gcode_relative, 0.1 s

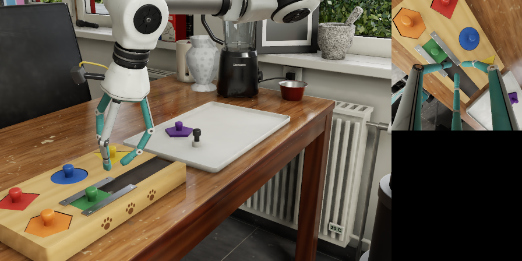R 524 85 92, 28 2 -96, 38 -92 9, 29, tips 0 -21 199, 19 10 200, -18 10 199. Base. Camera -46 581 430, 56 -75 -35, -80 -60 0

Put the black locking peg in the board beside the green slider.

G91 G1 X3.4 Y-22.6 Z0.2 A0.7 B1.4 C-1.6 S30.2
M100 (thumb) 0.0 -1.3 0.3
